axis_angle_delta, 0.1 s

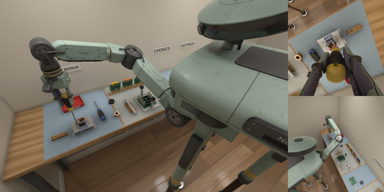R 641 336 211, 0 0 -100, 67 74 0, 31. Base. Camera 66 419 637, 53 -56 -64, -71 -70 3

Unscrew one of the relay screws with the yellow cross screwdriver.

position: 0.0 0.0 0.0; rotation: 0.01 0.00 -1.00 28.0; gripper: 0.0
base: 0.0 0.0 0.0
